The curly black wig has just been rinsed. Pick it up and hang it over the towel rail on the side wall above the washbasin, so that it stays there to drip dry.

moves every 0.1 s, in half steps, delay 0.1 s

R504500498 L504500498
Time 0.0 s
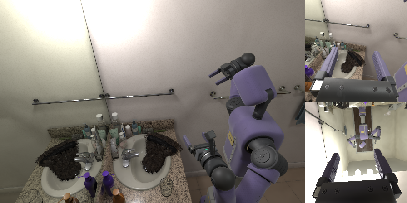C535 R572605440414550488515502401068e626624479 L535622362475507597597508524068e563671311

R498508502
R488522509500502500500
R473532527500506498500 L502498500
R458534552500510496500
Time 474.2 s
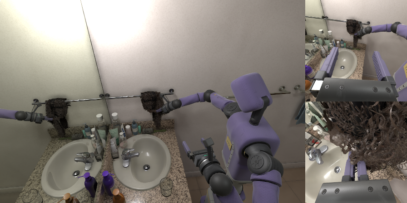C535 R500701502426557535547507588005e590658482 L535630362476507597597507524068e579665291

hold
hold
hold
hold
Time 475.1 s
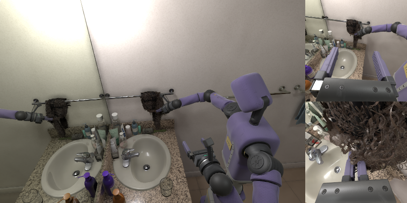C535 R500701502426557535547507588005e590658482 L535630362476507597597507524068e579665291

hold
hold
hold
hold
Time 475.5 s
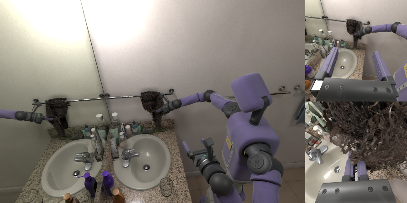C535 R500701502426557535547507588005e590658482 L535630362476507597597507524068e579665291

hold
hold
hold
hold
hold
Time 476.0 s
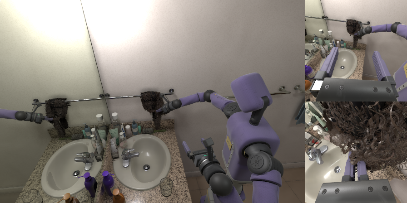C535 R500701502426557535547507588005e590658482 L535630362476507597597507524068e579665291

hold
hold
hold
hold
hold
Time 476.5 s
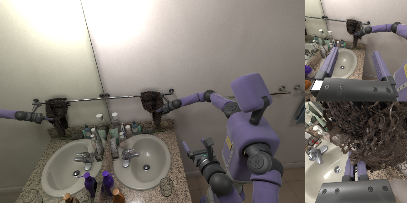C535 R500701502426557535547507588005e590658482 L535630362476507597597507524068e579665291

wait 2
R506500494
R510502492
R512504489
R512504489
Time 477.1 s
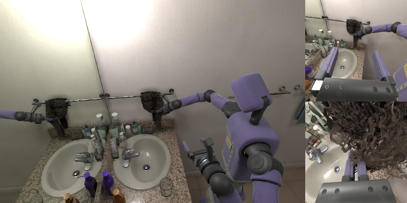C535 R501701501426557535547507588005e590658482 L535630362476507597597507524068e579665291

R512504489
R512504491
R508502494
hold
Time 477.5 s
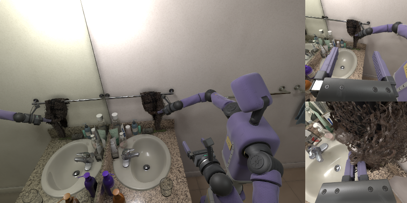C535 R503702499426557535547507588005e592658482 L535630362476507597597507524068e578665291

hold
hold
hold
hold
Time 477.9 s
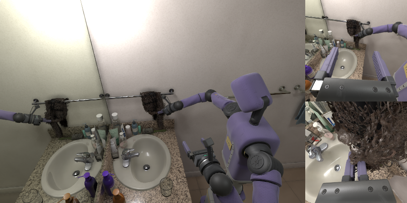C535 R503702499426557535547507588005e592658482 L535630362476507597597507524068e578665291

hold
hold
hold
hold
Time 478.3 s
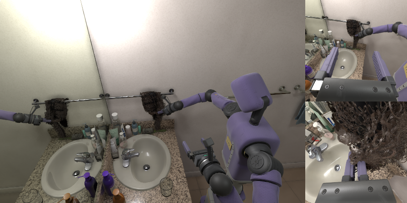C535 R503702499426557535547507588005e592658482 L535630362476507597597507524068e578665291

hold
hold
hold
hold
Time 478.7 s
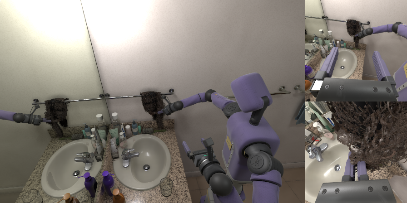C535 R503702499426557535547507588005e592658482 L535630362476507597597507524068e578665291

hold
hold
hold
hold
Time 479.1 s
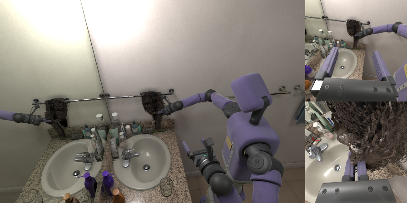C535 R503702499426557535547507588005e592658482 L535630362476507597597507524068e578665291

hold
hold
hold
hold
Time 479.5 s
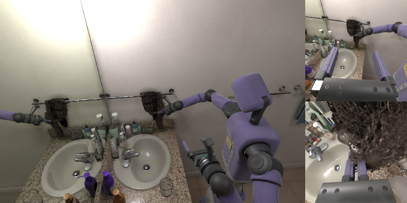C535 R503702499426557535547507588005e592658482 L535630362476507597597507524068e578665291

hold
hold
hold
hold
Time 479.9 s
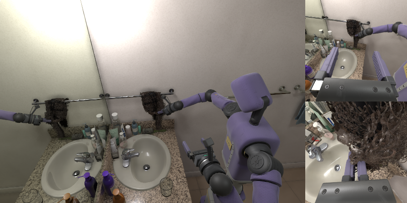C535 R503702499426557535547507588005e592658482 L535630362476507597597507524068e578665291

hold
hold
hold
hold
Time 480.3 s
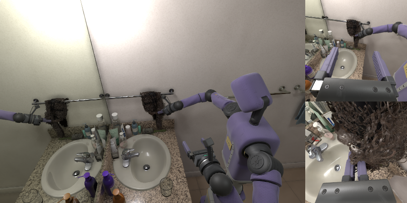C535 R503702499426557535547507588005e592658482 L535630362476507597597507524068e578665291

hold
hold
hold
hold
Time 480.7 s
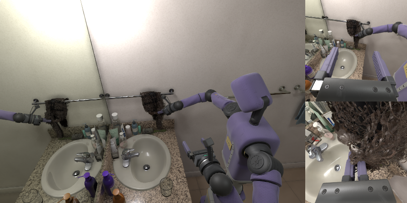C535 R503702499426557535547507588005e592658482 L535630362476507597597507524068e578665291

hold
hold
hold
hold
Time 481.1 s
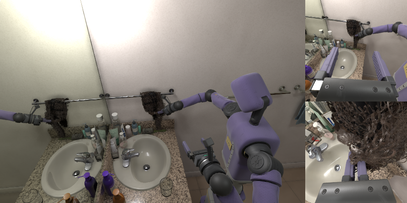C535 R503702499426557535547507588005e592658482 L535630362476507597597507524068e578665291

hold
hold
hold
hold
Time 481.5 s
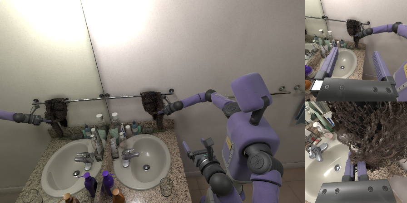C535 R503702499426557535547507588005e592658482 L535630362476507597597507524068e578665291

hold
hold
hold
hold
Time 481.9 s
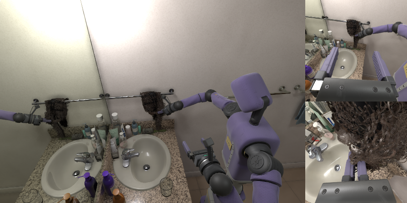C535 R503702499426557535547507588005e592658482 L535630362476507597597507524068e578665291

hold
hold
hold
hold
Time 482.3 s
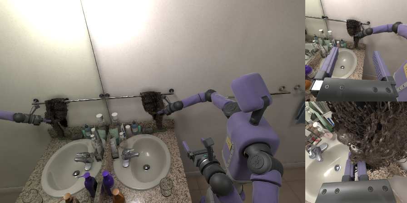C535 R503702499426557535547507588005e592658482 L535630362476507597597507524068e578665291

hold
hold
hold
hold
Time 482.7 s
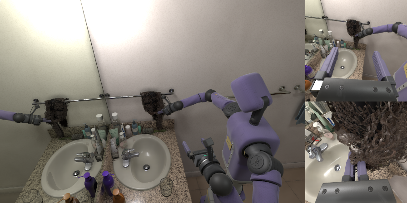C535 R503702499426557535547507588005e592658482 L535630362476507597597507524068e578665291

R502484498498502502500
R498468500494504504500
R496446500490506506500
R494426502486510509500
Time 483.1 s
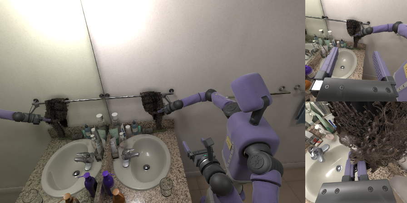C535 R502699499426557535549510587005e592657483 L535630362476507597597507524068e578665291

R492416502487512511500
R492414504487514513500
R492412506487514515500
R492412506489514515500
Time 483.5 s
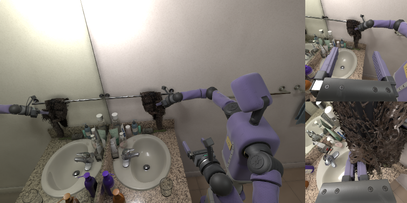C535 R500682500425555536555522581005e593653483 L535630362476507597597507524068e579665291

R494412506489516517500
R494412506491514516500
R495416512495512516500e478486497
R495422516499510516500e478486495
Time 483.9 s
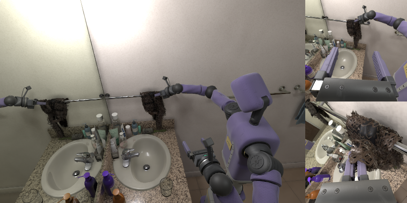C535 R498663502423549540560535572005e591651483 L535630362476507597597507524068e578665291

R495430520503506514500e480488495
R495436522505504512500
R495438526509504514500
R495440528511504513500
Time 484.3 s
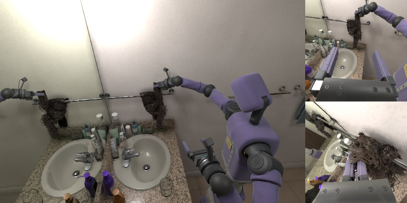C535 R497648507420541544560541569005e587647482 L535630362476507597597507524068e579665291

R495438528511504512500
R495438526511502512500
R497442524511502512500
R499446522511502512500
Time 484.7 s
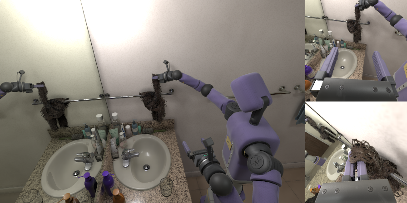C535 R495635514418531549558541571005e583645480 L535630362476507597597507524068e579665291

R501450518513500511500
R501454514512500509500
R503454512510500508500
R502454510510498510500
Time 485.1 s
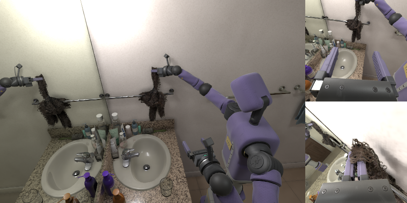C535 R494624519417520551555539574005e580643479 L535630362476507597597507524068e579665291

R502454510512498509500
R503456512512500509500
R502460510510500508500
R504468506508500506500
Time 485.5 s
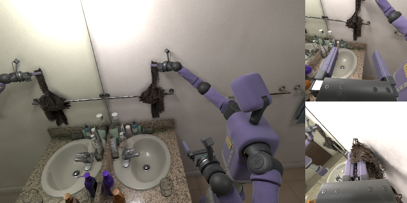C535 R493615522415511552552536578005e577639477 L535630362476507597597507524068e579665291

R504480500
R504492496502500502500
hold
hold
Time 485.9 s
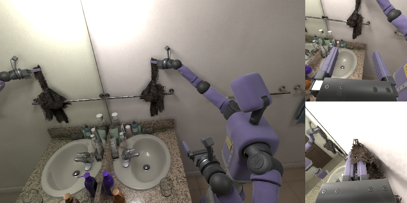C535 R493610523415507552551534579005e576637476 L535630362476507597597507524068e579665291

hold
hold
R506498496
hold
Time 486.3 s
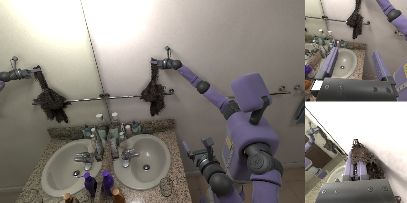C535 R493611523415507552551534579005e576637476 L535630362476507597597507524068e579665291

hold
hold
hold
hold
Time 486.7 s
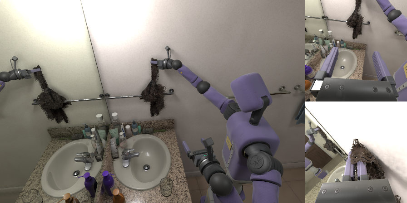C535 R494611523415507552551534579005e576638476 L535630362476507597597507524068e579665291

hold
hold
hold
hold
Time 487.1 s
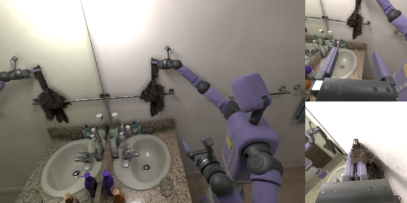C535 R494611523415507552551534579005e576638476 L535630362476507597597507524068e579665291

hold
hold
hold
hold
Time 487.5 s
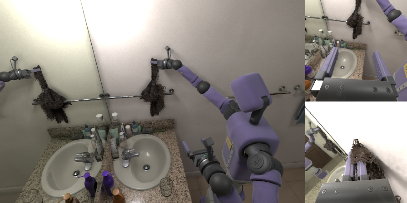C535 R494611523415507552551534579005e576638476 L535630362476507597597507524068e579665291

hold
hold
hold
hold
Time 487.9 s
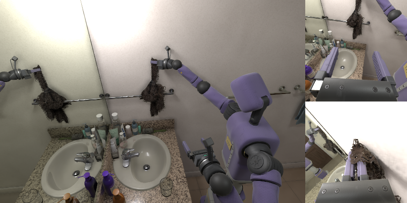C535 R494611523415507552551534579005e576638476 L535630362476507597597507524068e579665291

hold
hold
hold
R506492496 L504494496
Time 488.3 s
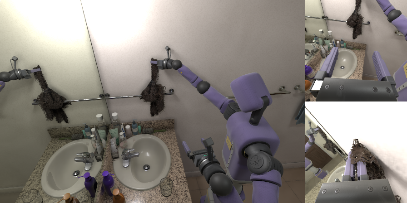C535 R494611523415507552551534579005e576638476 L535630362476507597597507524068e579665291

R506482496e496482496 L504484496e496488502
R504470496e498470498 L504472498e496474502
R504460496e496460496 L506462498e498464502
R504452496e494454494 L506454496e496458502
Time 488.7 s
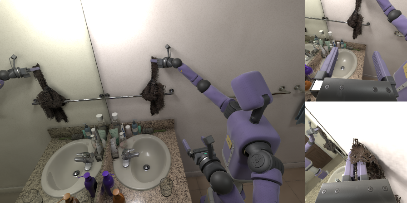C535 R494607523415507552551534579005e576634476 L535626362476507597597507524068e578662291

R504444496e492446490 L504446496e492452502
R504444496e492446490 L502446498e490450502
R504450496e494452494 L502454496e494456502
R504456496e496456496 L504458496e498460502
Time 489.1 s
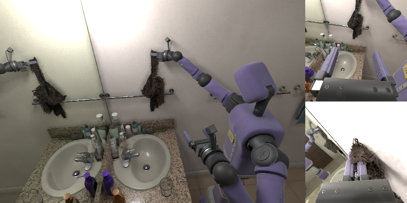C535 R494596523415507552551534579005e575623475 L535615362476507597597507524068e578651291

R506454494e496454496 L504456498e496458502
R506456496e496458496 L504458498e496460502
R504454496e494456494 L504456496e496458502
R504454494e494454494 L504456496e496458502
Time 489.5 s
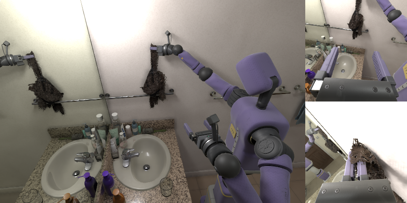C535 R494586523415507552551534579005e576613475 L535606362476507597597507524068e578642291

R504456494e494456494 L504460496e496460502
R504458496e494458496 L504460496e496462502
R504458496e496458496 L504460496e496462502
R506456496e496456496 L504458496e496460502
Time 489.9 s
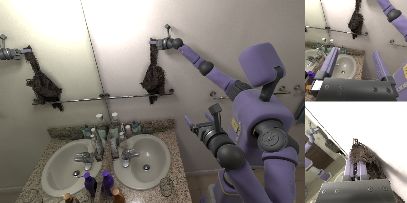C535 R493577523415507552551534579005e576604475 L535596362476507597597507524068e578632291

R506456496e496458496 L504458496e496460502
R506458496e496458496 L504460496e498460502
R504464494e498462498 L506466498e500464502
R504474494e498470500 L506474498e500472502
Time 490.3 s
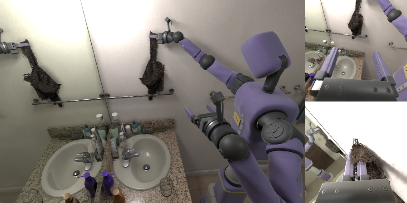C535 R494568523415507552551534579005e576594475 L535587362476507597597507524068e578623291

R506484496e498484498 L504486496e498486502
hold
hold
hold
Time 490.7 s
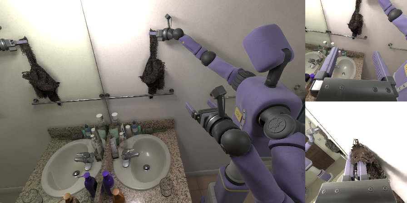C535 R494565523415507552551534579005e577590476 L535584362476507597597507524068e579619291

hold
hold
hold
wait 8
R504498496502498500500
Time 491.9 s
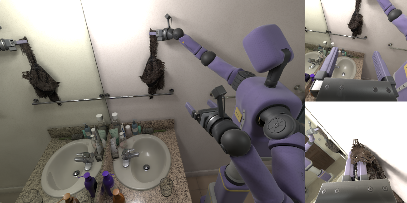C535 R494564523415507552551534579005e577590475 L535584362476507597597507524068e579619291

R504504496504498496500
R504512498508498492500
R506518500509496486500
R506520500511496483500
